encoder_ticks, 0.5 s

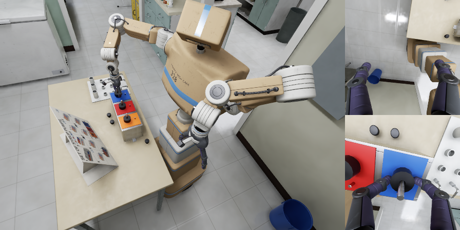R joints 99 58 -122 113 -66 -5 -127, 319 -380 165, 0 0 -100, -1 -100 0, 41, tips 0 -29 146, 0 28 146. L joints -8 146 25 127 -54 46 -110, 287 333 443, 0 0 -100, 0 -100 0, 126, tips 0 74 146, 0 -74 147. Torso joints 592. Base. Camera 601 535 1093, -42 -47 -78, -82 57 10
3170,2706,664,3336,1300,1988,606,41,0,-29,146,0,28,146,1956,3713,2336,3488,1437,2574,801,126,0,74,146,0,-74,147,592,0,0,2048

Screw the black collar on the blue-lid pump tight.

3136,2717,719,3335,1269,1978,1321,24,0,-1,136,0,-10,130,1958,3714,2336,3486,1436,2577,800,126,0,75,146,0,-74,147,591,0,0,2048
